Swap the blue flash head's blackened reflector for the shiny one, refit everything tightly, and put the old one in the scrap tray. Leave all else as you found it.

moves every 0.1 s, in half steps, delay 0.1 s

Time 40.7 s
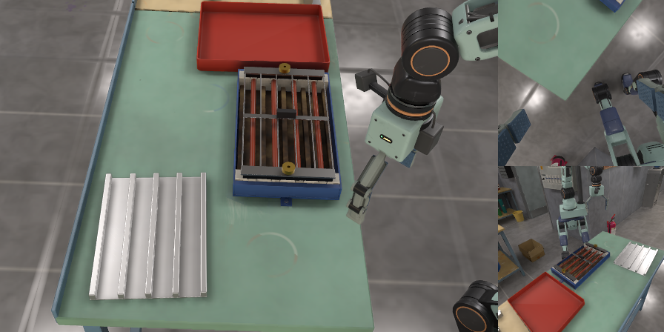C549 R560676394500600500564500577138e638568380

hold
B501499501
B503497503
B505494506
B508490509
B510487512
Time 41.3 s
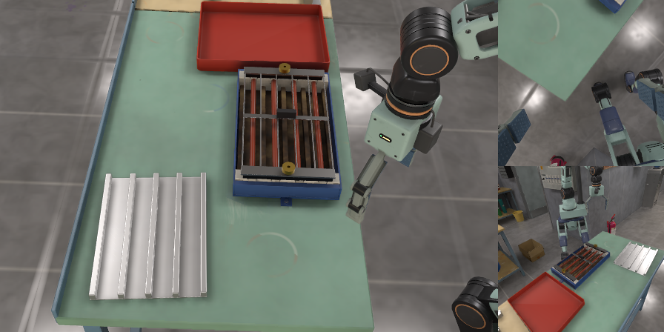C549 R560676395500600500563500577138e637568383

B513484515
B516481518
B518478521
B520475523
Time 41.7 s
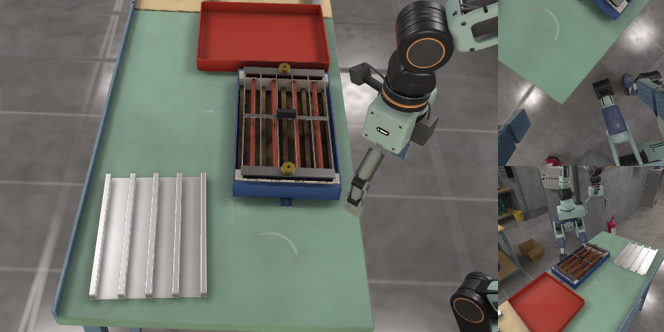C549 R559676399500600500560500580138e637568389

B522473525
B525471528
B526470529
B527468531
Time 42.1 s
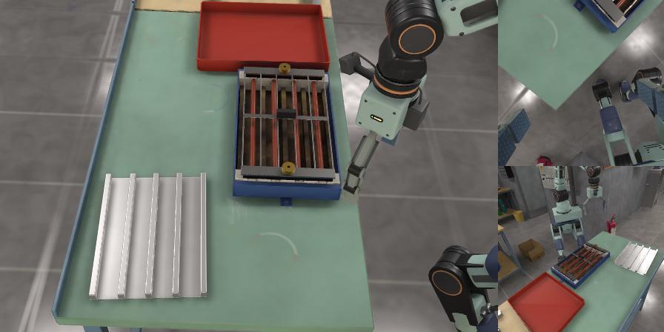C549 R556676407500600500553500585138e635568405

B529465533
B530464535
B531463535
B532462536
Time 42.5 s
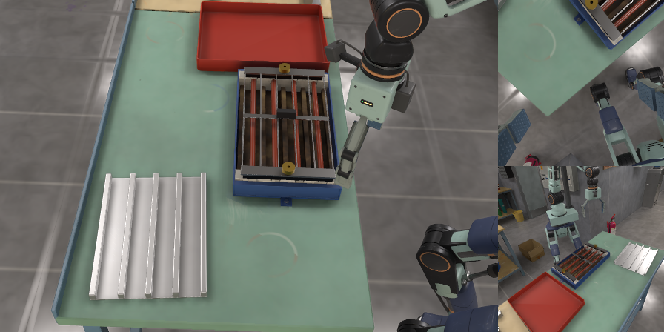C549 R553676415500600500544500590138e631568422

B533462537
B533463536
B534461537
B533461537
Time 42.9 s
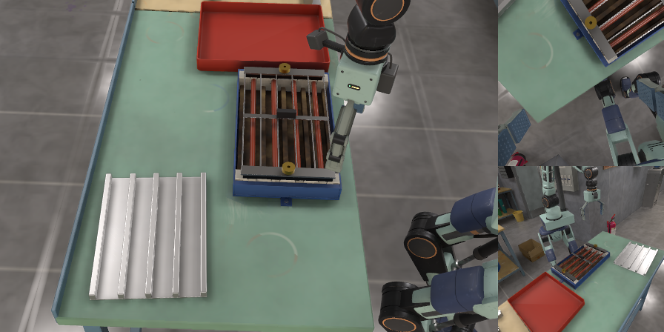C549 R547676424500600500534499594138e624568439

B532462537
B531463536
B530464534
B529465533
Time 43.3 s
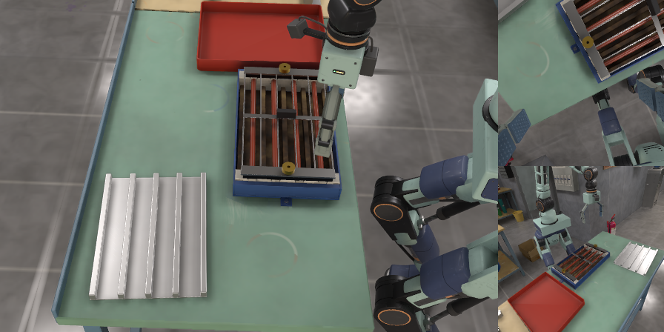C549 R541676433500600500524500597138e616568456

B529466532
B527468531
B525471528
B523473527
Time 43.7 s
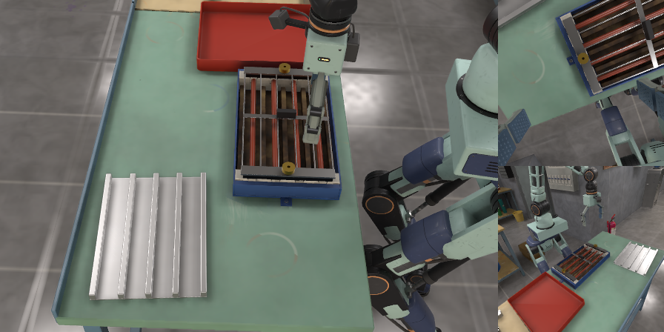C549 R535676439500600500514500599138e608568469

B521475524
B519477522
B516480519
B514483516
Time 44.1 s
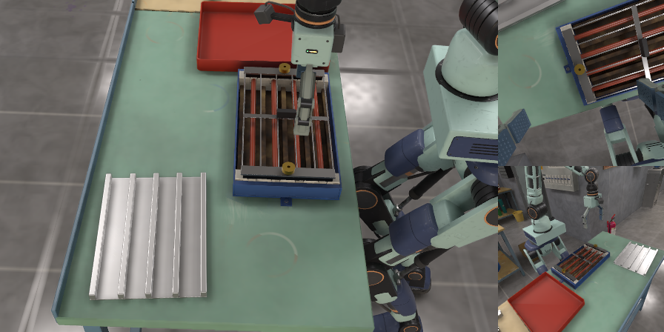C549 R531676443500600500508500600138e602568476

B512485513
B510488511
B507492508
B504496505
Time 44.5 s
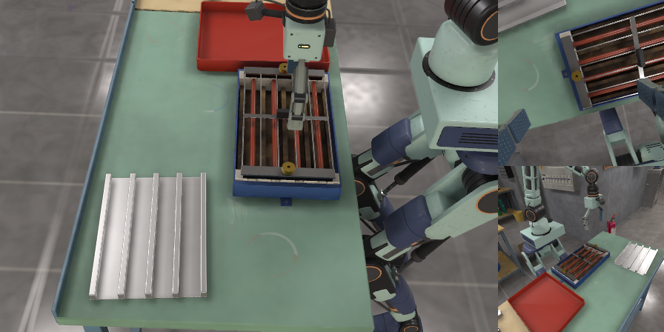C549 R528676446500600500504500600138e598568482

hold
hold
R500500500500502500460
R501506498500518500460
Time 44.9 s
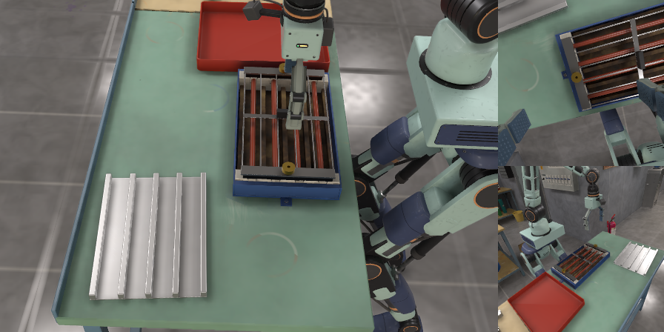C549 R527676446500600500503500600138e597568483

R501512498500538500460
R502520497500562500460
R503524495500582500460
R505528496500596500460
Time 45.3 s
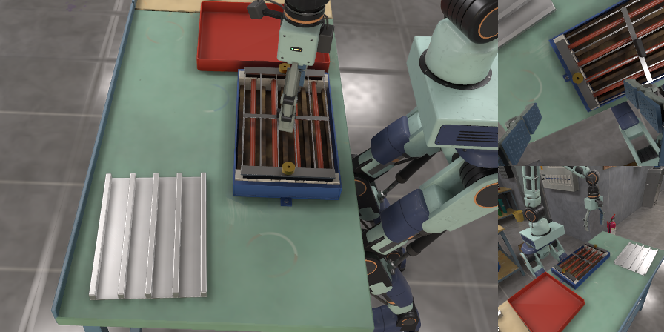C549 R527679446500600500537500593100e596569482

R505532496500600500460
R505534496500600500460
R504534493500600500500
R506536494500604500500
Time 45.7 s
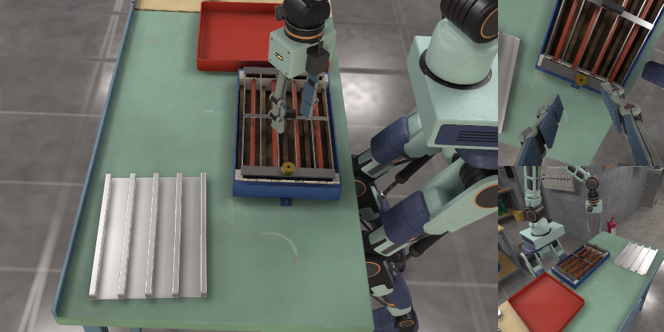C549 R528686445500600500590500543041e593570479

R505536496500602500500
R503538495499600502500
R505544496500602500500
R505550496500594500500
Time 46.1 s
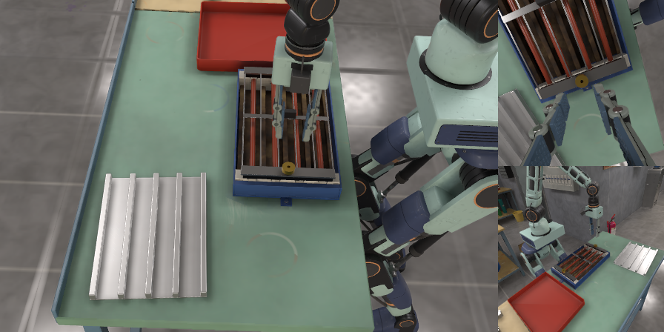C549 R529695444500600500595500469038e590571475

R503552495500584500500
R502546497500556500500
R501534498500530500500
R502518501
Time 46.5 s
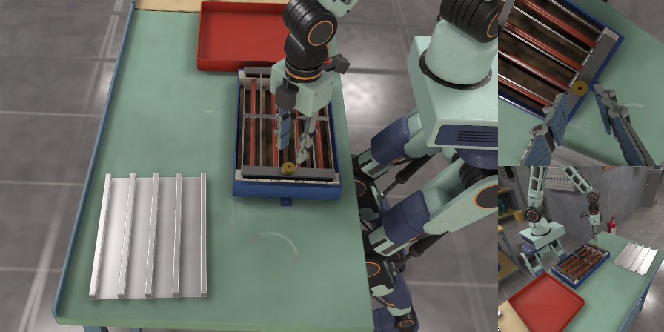C549 R530704443501600500569500427038e587574470

hold
R500500500499500502500
hold
hold
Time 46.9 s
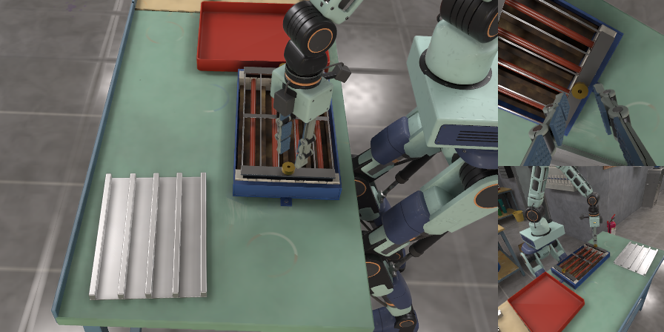C549 R530706443500600500565500424038e586574469

R497520501500504500500
R496542500501508498500
R496546500501506498500e478520467
R497536501e488516469
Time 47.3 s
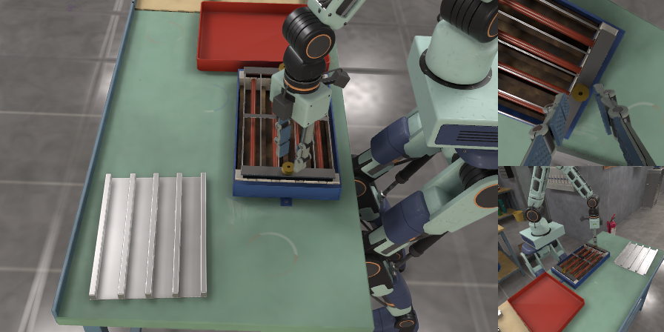C549 R529712443501600500562500421038e582577465

R500516500e496506483
hold
R500500500
R500500500500500500477
